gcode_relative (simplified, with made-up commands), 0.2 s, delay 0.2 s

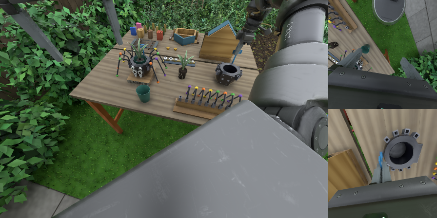R 454 -768 165, 1 0 -100, -70 71 0, 3. L 387 -24 434, 0 0 -100, 0 100 0, 110. Base. Camera 111 -37 552, 46 -27 -84, -51 -86 0

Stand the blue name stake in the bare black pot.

T1 G91 G1 X0.2 Y0.4 Z9.9 A0.0 B0.0 C0.0 S0.0
